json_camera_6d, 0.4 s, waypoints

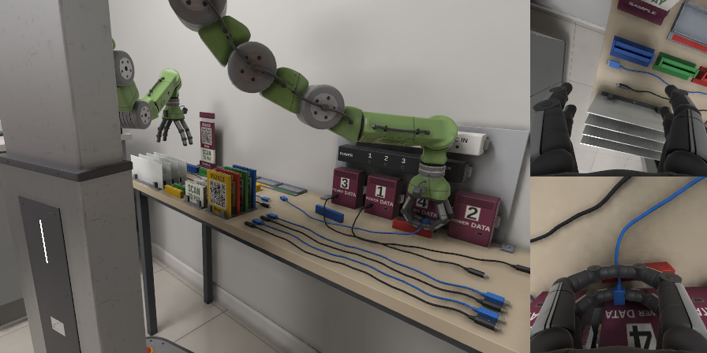R 423 136 862, 2 95 32, -72 -20 66, 0, tips 18 -6 129, 18 4 129, -18 14 129, -18 -14 130. L -394 -156 1399, -2 96 28, 89 15 -43, 126, tips 18 74 147, 18 -74 147, -18 -74 147, -18 74 147. Base. Camera 367, 2 -97 -26
{"right": {"position": [0.423, 0.136, 0.862], "rotation": [-0.688, 0.244, -0.683, -0.725, -0.203, 0.658], "gripper": 0.000, "thumb": [0.018, -0.006, 0.129], "index": [0.018, 0.004, 0.129], "middle": [-0.018, 0.014, 0.129], "ring": [-0.018, -0.014, 0.130]}, "left": {"position": [-0.394, -0.156, 1.399], "rotation": [0.458, -0.243, 0.855, 0.889, 0.150, -0.434], "gripper": 0.126, "thumb": [0.018, 0.074, 0.147], "index": [0.018, -0.074, 0.147], "middle": [-0.018, -0.074, 0.147], "ring": [-0.018, 0.074, 0.147]}, "base": [0.000, 0.000, 0.000]}

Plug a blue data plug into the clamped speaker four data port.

{"right": {"position": [0.425, 0.133, 0.862], "rotation": [-0.688, 0.247, -0.683, -0.726, -0.201, 0.658], "gripper": 0.024, "thumb": [0.018, -0.021, 0.131], "index": [0.018, 0.021, 0.131], "middle": [-0.018, 0.019, 0.130], "ring": [-0.018, -0.019, 0.131]}, "left": {"position": [-0.392, -0.155, 1.400], "rotation": [0.458, -0.241, 0.856, 0.889, 0.150, -0.433], "gripper": 0.126, "thumb": [0.018, 0.074, 0.147], "index": [0.018, -0.074, 0.147], "middle": [-0.018, -0.074, 0.147], "ring": [-0.018, 0.074, 0.147]}, "base": [0.001, 0.000, 0.002]}
